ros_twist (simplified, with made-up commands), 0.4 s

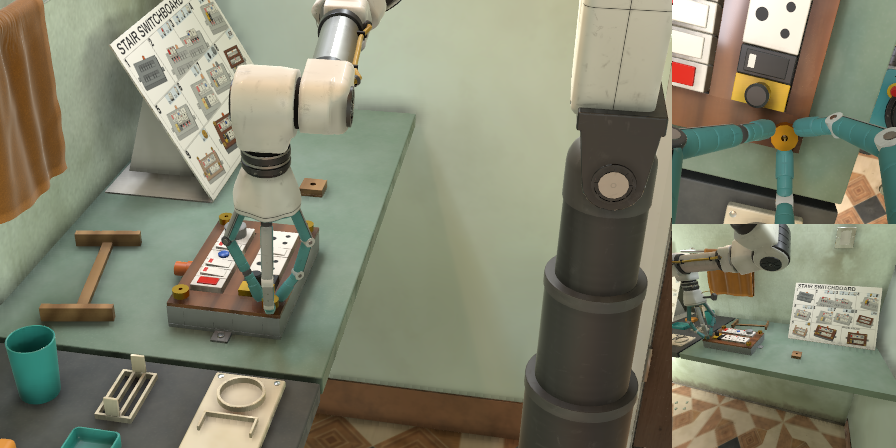R 410 17 55, 4 -9 -100, -96 27 -6, 17, tips 0 -15 199, 14 7 199, -13 8 199. Base. Camera 88 1057 779, 19 -85 -49, -98 -21 -1

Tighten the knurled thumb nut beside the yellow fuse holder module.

twist: {linear: {x: 0.002, y: 0.001, z: 0.000}, angular: {x: 0.09, y: -0.19, z: -2.13}}
gripper: {position: 0.002}
thumb: {thumb_x: 0.000, thumb_y: 0.000, thumb_z: 0.000}
index: {index_x: 0.001, index_y: 0.002, index_z: 0.000}
middle: {middle_x: 0.001, middle_y: -0.002, middle_z: 0.000}
cmd_vel: {linear: {x: 0.000, y: 0.000}, angular: {z: 0.000}}
